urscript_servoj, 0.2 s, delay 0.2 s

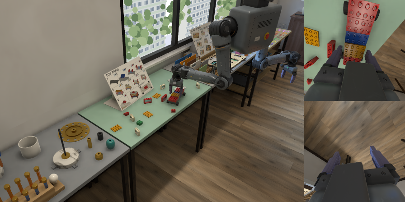R joints -2 -3 96 98 31 -96 -22, -55 -603 77, 0 0 -100, -97 26 0, 94. L joints -18 -7 19 111 -9 -92 -72, 308 331 69, 0 0 -100, -87 -50 0, 73. Torso joints 563. Base. Camera -960 1433 1080, 69 -48 -54, -57 -82 0
servoj([-0.0424, -0.0559, 1.6780, 1.7042, 0.5477, -1.6668, -0.3897]) # right
rq_move(0) # right
servoj([-0.3086, -0.1165, 0.3359, 1.9380, -0.1505, -1.6127, -1.2516]) # left
rq_move(57) # left
set_torso([0.563])
set_base([0.000, 0.000, 0.0000])

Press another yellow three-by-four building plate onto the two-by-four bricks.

servoj([-0.0412, -0.0573, 1.6783, 1.7039, 0.5477, -1.6652, -0.3900]) # right
servoj([-0.2431, -0.1613, 0.5116, 1.9591, -0.2004, -1.6731, -1.4289]) # left
rq_move(45) # left
